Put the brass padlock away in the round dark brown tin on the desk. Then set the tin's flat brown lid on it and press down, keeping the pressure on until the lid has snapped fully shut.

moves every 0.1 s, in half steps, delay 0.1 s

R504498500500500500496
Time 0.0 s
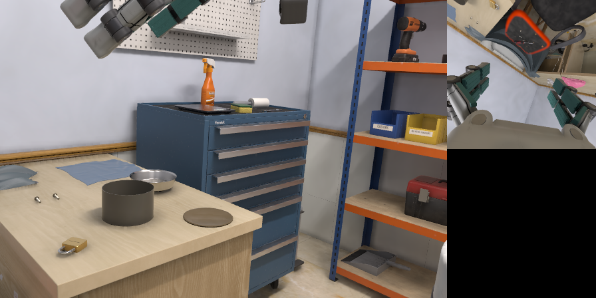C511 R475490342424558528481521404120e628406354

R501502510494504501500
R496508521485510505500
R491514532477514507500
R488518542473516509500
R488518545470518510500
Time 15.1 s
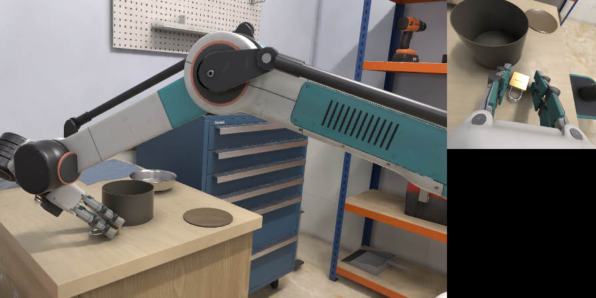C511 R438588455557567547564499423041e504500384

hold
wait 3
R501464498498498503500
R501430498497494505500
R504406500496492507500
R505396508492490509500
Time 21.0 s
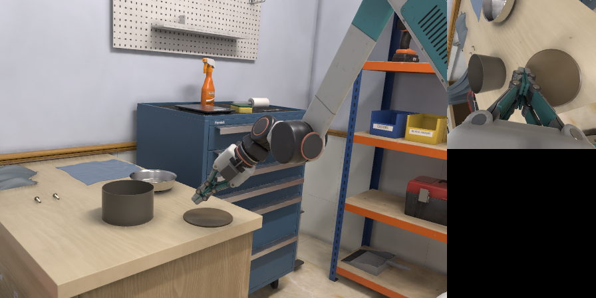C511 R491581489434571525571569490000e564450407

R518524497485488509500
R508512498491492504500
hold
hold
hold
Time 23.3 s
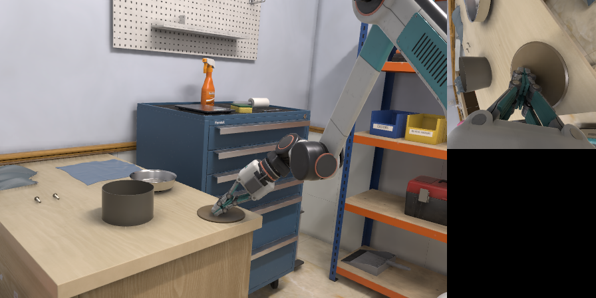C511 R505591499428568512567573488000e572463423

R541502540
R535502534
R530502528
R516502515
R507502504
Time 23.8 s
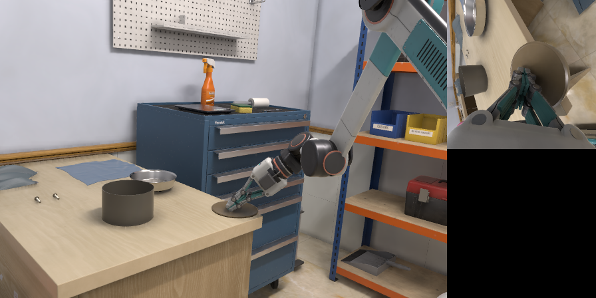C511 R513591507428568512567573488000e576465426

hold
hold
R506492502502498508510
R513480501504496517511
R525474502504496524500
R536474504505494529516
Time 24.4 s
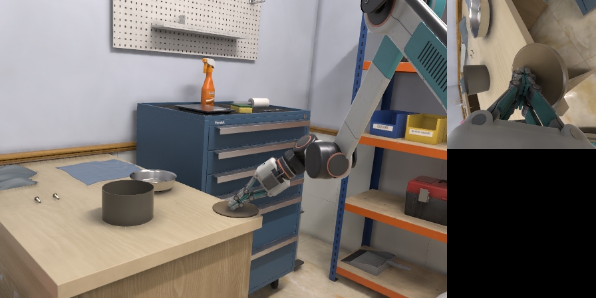C511 R514589508424563512563577490000e579466427

R551484509506492532500
R564492512503492533505
R567496514503494533500
R567498514503492533504
R559502511503492533500
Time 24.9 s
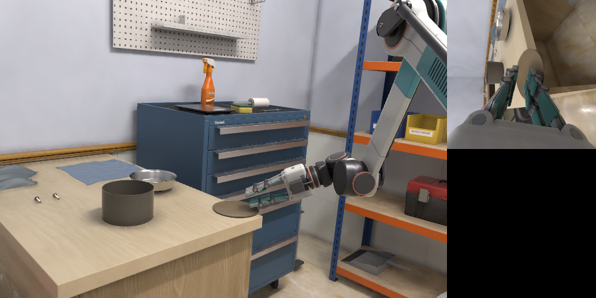C511 R529586510408538510538593496021e591476436

R548510509501492532504
R527526505501492532500
R508538503501494532500
R498536499501496524500
R495528497501496517500
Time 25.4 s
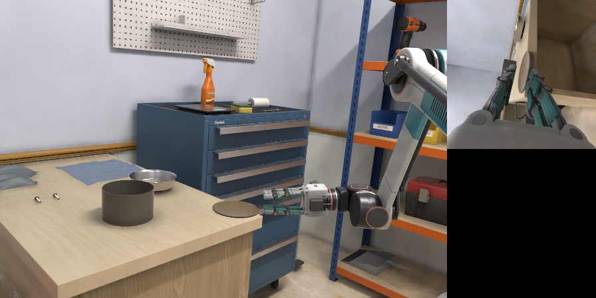C511 R539593513400506503506600500030e600503447

R498514496
hold
R499496497500500500500
hold
R497496501500500500496
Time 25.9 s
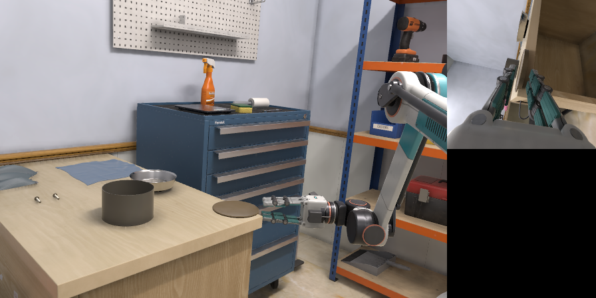C511 R539596513400500502500600500030e600507448

R486496500
R472496499500500500492
R465496499
R469494500
R484496499
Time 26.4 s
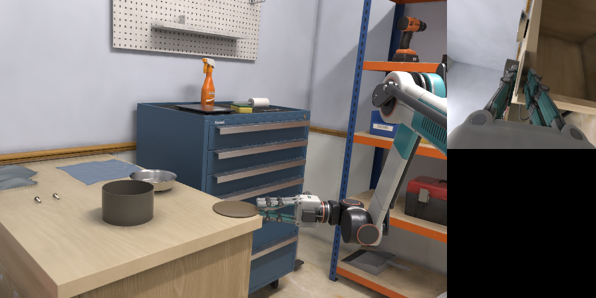C511 R533596513400500501500600500022e596507448

hold
R499496497
R499496497500500500478
hold
hold
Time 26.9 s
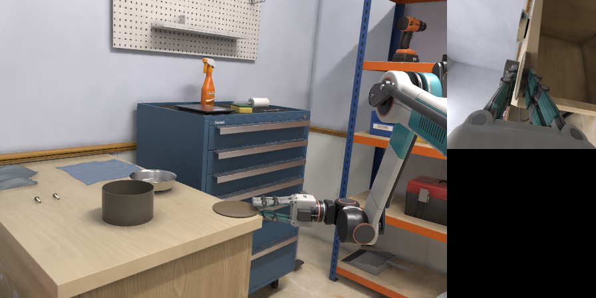C511 R531596513400500502500600500022e595507448

hold
hold
hold
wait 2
R492470495
R482440491
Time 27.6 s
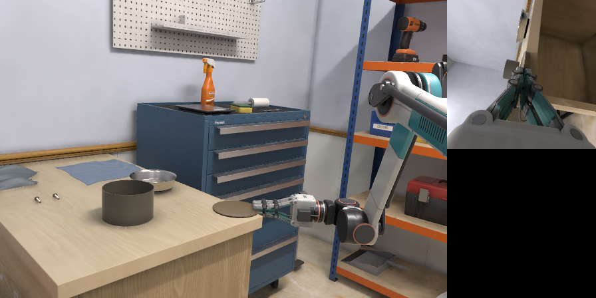C511 R531595513400500502500600500003e595507448

R474420486
R469410485
R459410483
R447420479
R433436472
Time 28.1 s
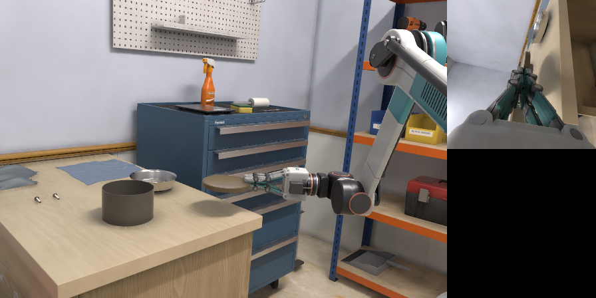C511 R522573510400501501501600500003e591488442

R422452467
R414470464
R412484463
R409490464
R408492463
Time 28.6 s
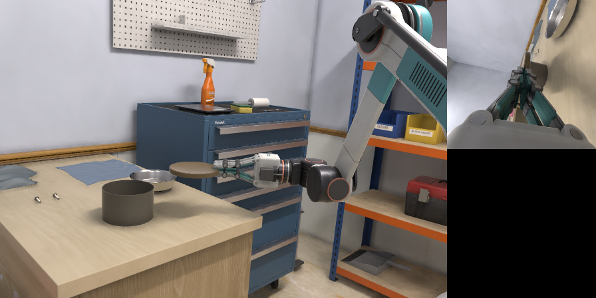C511 R496564500400500502500600499003e575477434

R409494461
R410496462
R412506463
R417518466
R434526473
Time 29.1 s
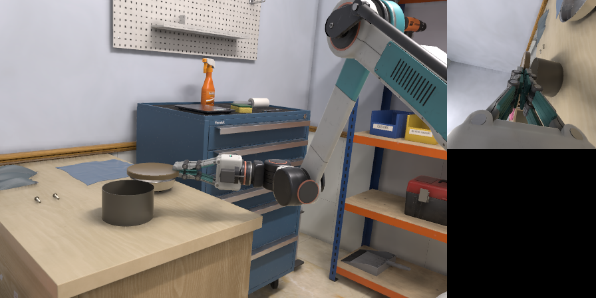C511 R471566491400500502500600500003e560478429

R456524479
R479512489
hold
hold
hold
R503516499502500501500
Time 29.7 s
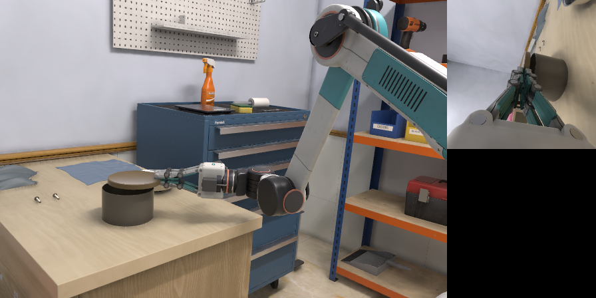C511 R465570488400500502500600500003e556481429

R504530500
R503526502
R501516498500500500511
hold
R501500498
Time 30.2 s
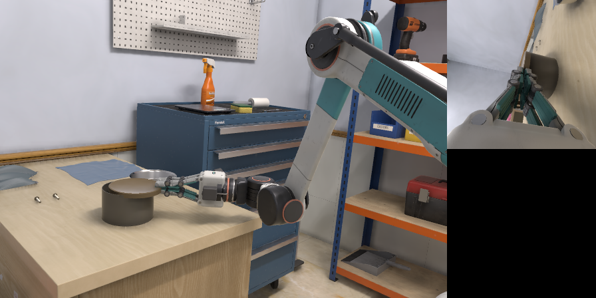C511 R465576488400499502499600500008e555486432

hold
hold
hold
R521494490500498500500
R540490482
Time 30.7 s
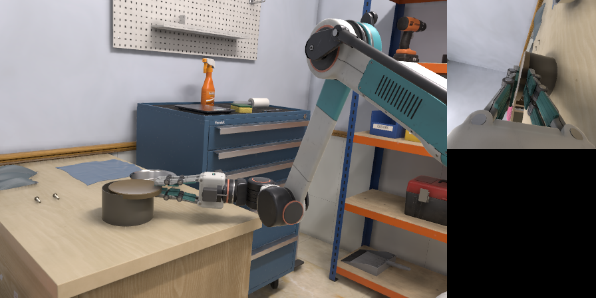C511 R466576488400500501500600500017e555487432

R532482480500498500500
R510480480
R490486486
R478494493
R477498499
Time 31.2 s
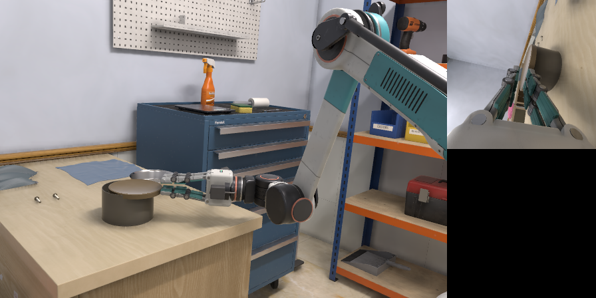C511 R469573484400500500500600500017e558482431

R481498500
R487496499
R492496497
R497496498
hold
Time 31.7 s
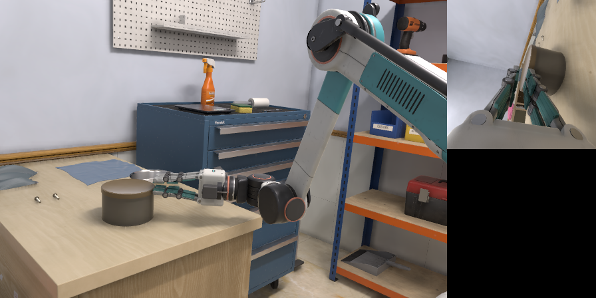C511 R465573484400500500500600500017e555483430

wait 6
R510498499
R515498498501500498493
R513484499502500489500
R503470499500500481490
R488470497498502473500
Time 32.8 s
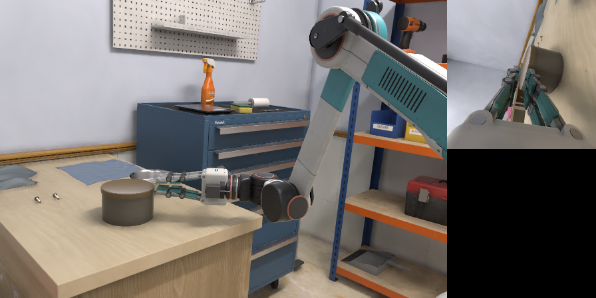C511 R467572484400503500503600501016e557480429

R474476496500506467500
R467482496501510465500
R462488497498512466495
R460490496498512466500
R460488496498512466500
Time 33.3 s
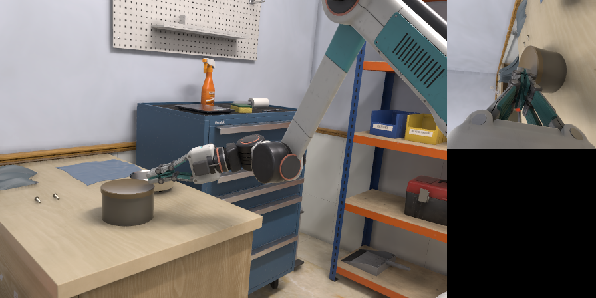C511 R459567484407536507536593497000e556460413

R460488496497512467500
R460490496495512466500
R462496497495512466500
R465504499496512469500
R473514502496510476500
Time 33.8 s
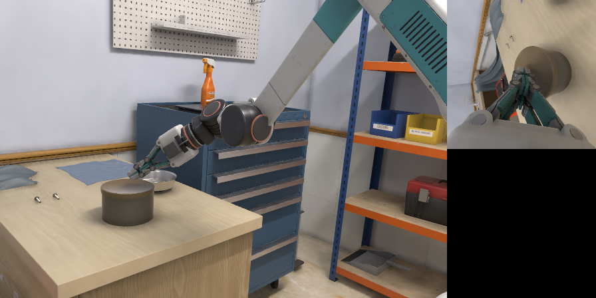C511 R448566483423562513561579490000e552454404

R482518503497506482500
R492510502498502489500
hold
hold
hold
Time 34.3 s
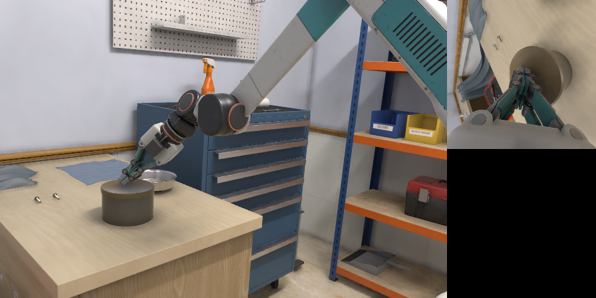C511 R444569484433573515571568484000e548455403

R503506499
R503514499501502503500
R500514500
R497514501
R494520501
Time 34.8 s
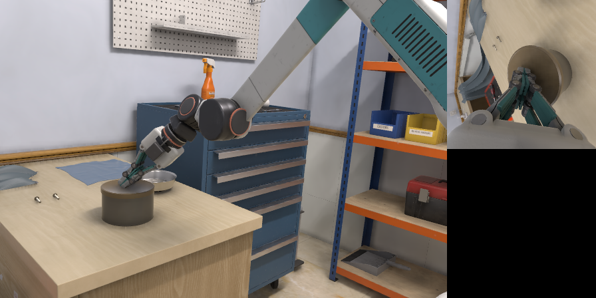C511 R444571484432572516570569484000e547456403

R492526502
R492526502
hold
hold
R492526502
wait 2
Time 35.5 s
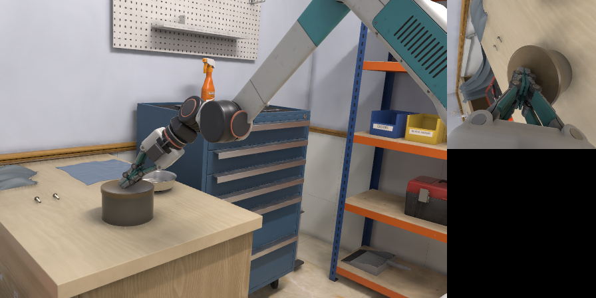C511 R444571484431571516569570484000e547458404

hold
hold
hold
hold
hold
R492528502
R492530502
R489532502
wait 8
R494512501
R503490499499500494513
R511462498
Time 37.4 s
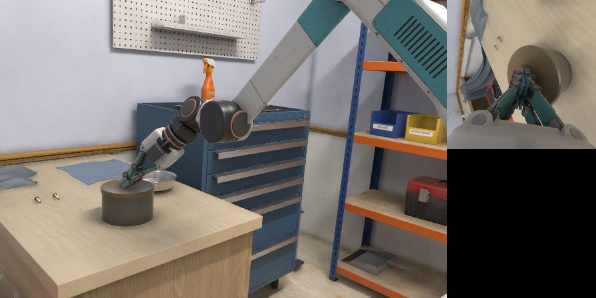C511 R444571484432571516570570484000e547457404

R525432494500500500540
R544414487502500501539
R555414485502500501540
R556422486500498500528
R557432489500500500537
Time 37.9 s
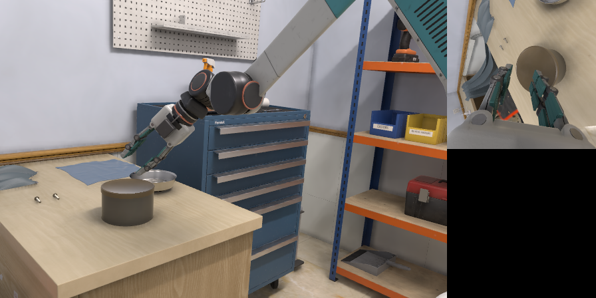C511 R452555482433572516571569484053e556445395

R550444489
R541454491
R525474494
hold
hold
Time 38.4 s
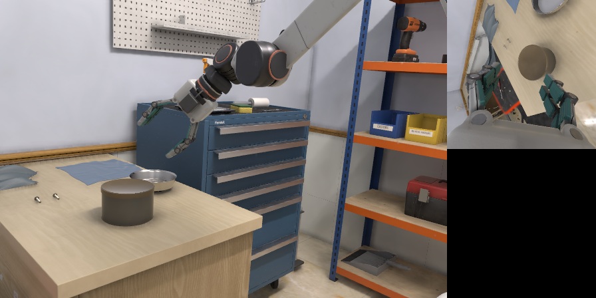C511 R463541479433572516571569484090e567437387

R500498500
hold
hold
hold
hold
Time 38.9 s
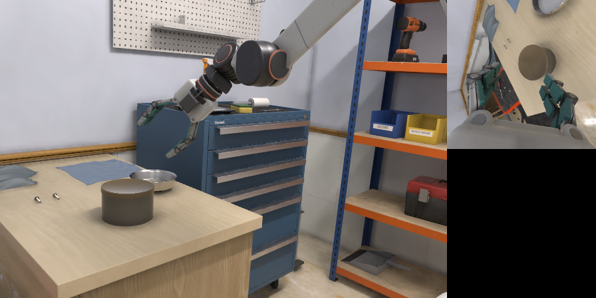C511 R463541479433572516571569484090e566437387

hold
hold
hold
hold
hold
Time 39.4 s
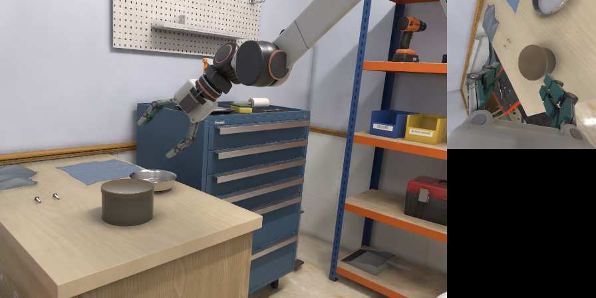C511 R463541479433572516571569484090e566437387

done
